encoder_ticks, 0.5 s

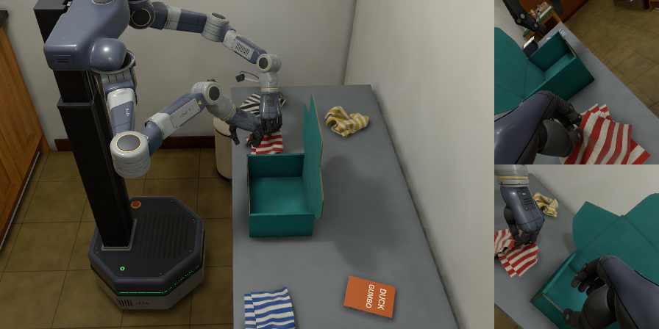R joints 69 84 -91 120 59 -64 45, 453 -216 1002, 0 0 -100, 98 20 0, 35, tips 15 22 124, 21 71 125, 4 71 125, -13 72 122, -27 74 110. L joints 18 67 -84 64 95 -60 -52, 523 -25 884, 0 0 -100, -3 100 0, 0, tips 13 -47 121, 23 -57 126, 3 -57 126, -13 -49 122, -28 -52 109. Torso joints 611. Base. Camera 464 -1420 2044, 0 72 -69, 100 0 0
2838,3001,1007,3412,2717,1323,2557,35,15,22,124,21,71,125,4,71,125,-13,72,122,-27,74,110,2255,2807,1095,2773,3125,1370,1459,0,13,-47,121,23,-57,126,3,-57,126,-13,-49,122,-28,-52,109,611,0,0,2048

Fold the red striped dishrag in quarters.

2838,3001,1007,3412,2717,1323,2557,35,15,22,124,21,71,125,4,72,125,-13,72,122,-27,74,110,2251,2828,1109,2789,3127,1349,1479,0,20,-76,104,19,-34,115,4,-44,120,-13,-49,122,-28,-52,109,611,0,0,2048
